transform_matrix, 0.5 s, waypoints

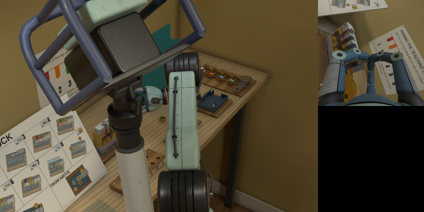R 455 -336 159, 69 72 -5, 64 -58 51, 5, tips 0 -14 132, 3 2 131, -11 6 132. Base. Camera -445 703 1101, 47 -67 -57, -82 -58 0
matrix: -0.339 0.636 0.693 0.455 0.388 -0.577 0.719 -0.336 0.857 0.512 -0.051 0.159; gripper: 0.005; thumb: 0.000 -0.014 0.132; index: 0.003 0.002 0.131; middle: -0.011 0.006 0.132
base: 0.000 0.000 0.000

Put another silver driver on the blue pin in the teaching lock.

matrix: -0.338 0.636 0.694 0.455 0.387 -0.578 0.719 -0.336 0.858 0.511 -0.051 0.152; gripper: 0.000; thumb: 0.000 -0.011 0.130; index: 0.003 0.002 0.130; middle: -0.009 0.002 0.130
